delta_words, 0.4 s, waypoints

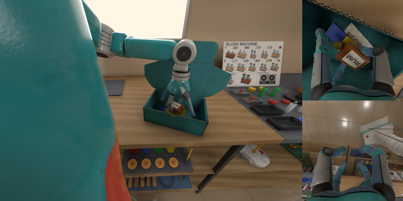R 374 151 -161, 0 100 0, -82 0 57, 46, tips 0 -29 123, 29 0 123, 0 30 123, -30 0 123. L 106 273 343, 1 100 -1, -71 0 -71, 46, tips 0 30 123, 81 0 120, 0 -30 123, -75 0 122. Base. Head 60 35. Camera 1136, 0 58 81, 100 0 0

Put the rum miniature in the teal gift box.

R right 0 open 1i500500500m500500500r500500500 L down 11 tipaway 0 close 14t500485495i504500497m500521492r500500500 B500500500 E500500
